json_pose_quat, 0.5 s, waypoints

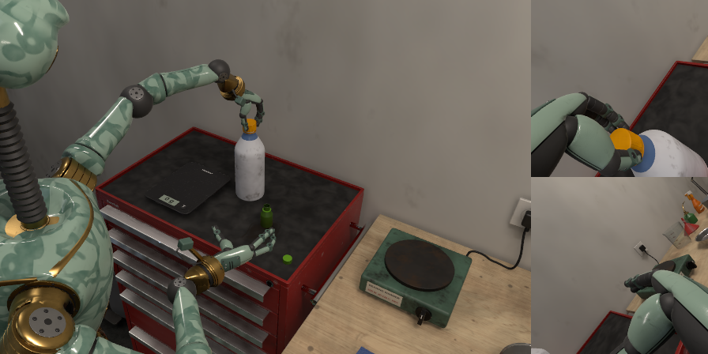R 414 132 178, 30 96 0, 96 -30 -1, 81, tips 13 -23 96, 17 101 99, 3 102 98. L 496 476 242, 0 0 -100, -84 -54 0, 26, tips 14 -19 104, 18 -56 105, 3 -61 105. Camera 287 -627 867, 18 79 -58, 98 -21 2
{"right": {"position": [0.414, 0.132, 0.178], "rotation": [0.422, -0.570, -0.416, -0.569], "gripper": 0.081, "thumb": [0.013, -0.023, 0.096], "index": [0.017, 0.101, 0.099], "middle": [0.003, 0.102, 0.098]}, "left": {"position": [0.496, 0.476, 0.242], "rotation": [0.002, 0.878, -0.478, 0.002], "gripper": 0.026, "thumb": [0.014, -0.019, 0.104], "index": [0.018, -0.056, 0.105], "middle": [0.003, -0.061, 0.105]}}

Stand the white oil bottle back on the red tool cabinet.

{"right": {"position": [0.414, 0.134, 0.178], "rotation": [0.423, -0.569, -0.416, -0.569], "index": [0.018, 0.103, 0.096]}, "left": {"position": [0.496, 0.477, 0.240], "rotation": [0.003, 0.878, -0.478, 0.001], "gripper": 0.011, "thumb": [0.018, -0.053, 0.090], "index": [0.017, -0.037, 0.098], "middle": [0.004, -0.044, 0.099]}}
